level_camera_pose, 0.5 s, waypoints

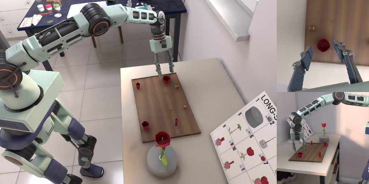R 93 742 846, 15 93 -33, -90 0 -44, 60. Base. Camera 1629, -6 73 68, 100 8 0
R523685461515593467410500456060 B500500500

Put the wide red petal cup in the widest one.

R524694459516592466410499456060
